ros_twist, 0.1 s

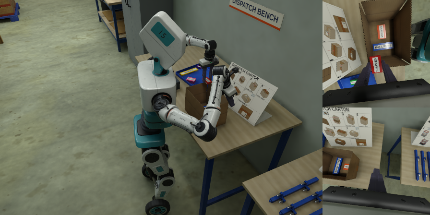R 431 -246 1201, 40 11 -91, 26 -97 0, 0. L 412 154 1105, 0 1 -100, -96 -29 0, 39. Base. Camera -69 -1260 2074, 8 77 -64, 99 -13 -3

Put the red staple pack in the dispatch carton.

right_twist: {linear: {x: 0.000, y: 0.000, z: 0.000}, angular: {x: 0.00, y: 0.00, z: 0.00}}
right_gripper: {position: 0.001}
left_twist: {linear: {x: -0.026, y: -0.275, z: 0.001}, angular: {x: -0.02, y: -0.03, z: -0.03}}
left_gripper: {position: 0.029}
cmd_vel: {linear: {x: 0.000, y: 0.000}, angular: {z: 0.00}}
